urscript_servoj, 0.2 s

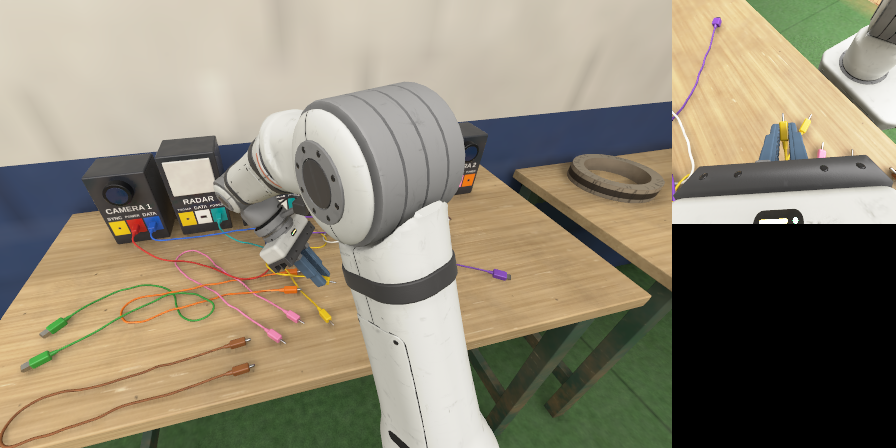R joints -24 18 107 -22 89 150, 432 76 71, -31 -55 -78, -87 49 1, 12. Torso joints 335. Base. Head -12 38. Camera 8 132 530, 77 -16 -61, -20 -98 0
servoj([-0.4217, 0.3115, 1.8664, -0.3821, 1.5462, 2.6244])
rq_move(228)
set_torso([0.335])
set_base([0.000, 0.000, 0.0000])
set_head([-0.2023, 0.6588])

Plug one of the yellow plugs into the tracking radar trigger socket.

servoj([-0.5139, 0.3347, 1.7668, -0.4546, 1.5792, 2.4975])
rq_move(255)
set_base([0.000, 0.000, -0.0006])
set_head([-0.2011, 0.6593])
